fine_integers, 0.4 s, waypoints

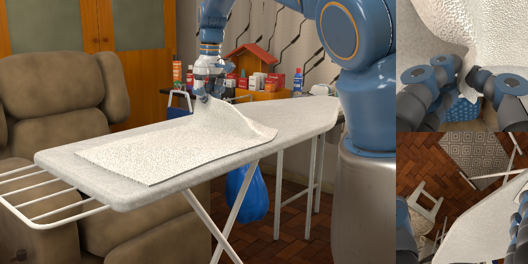R 439 3 1092, 0 0 -100, 0 100 0, 115, tips 0 -72 116, 15 70 117, -15 70 117. L 612 375 967, 1 6 -100, -71 70 3, 0, tips 0 15 114, 16 -9 118, -15 -8 118. Camera -496 401 1179, 96 0 -28, 0 -100 -1
43916,273,109179,-1,-31403,1,11460,0,-7164,11575,1527,7045,11743,-1527,7045,11743,61154,37542,96665,-11980,28671,740,43,0,1472,11403,1559,-876,11776,-1525,-786,11791

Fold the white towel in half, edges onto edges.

43906,291,109175,-1,-31412,1,11460,0,-7162,11576,1527,7043,11744,-1527,7043,11744,57078,42144,102214,-12019,28797,571,0,0,1192,11220,1543,-509,11568,-1518,-596,11696
